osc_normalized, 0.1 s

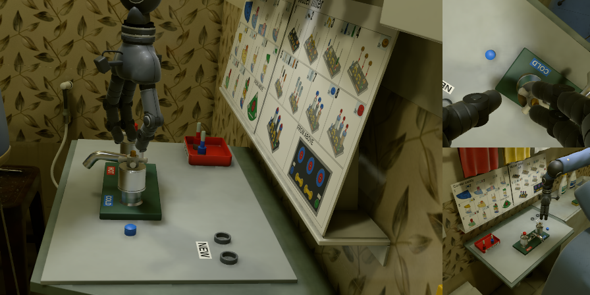R 556 -123 178, -1 1 -100, -75 66 1, 33, tips 0 -29 176, 15 26 178, -15 27 178. Camera 816 -1072 510, -9 94 -33, 99 13 10

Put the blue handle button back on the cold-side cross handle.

[0.023, -0.086, -0.035, 0.009, 0.013, -0.106, 0.66, 0.000, 0.033, -0.007, 0.000, -0.026, -0.007, 0.000, -0.026, -0.007]
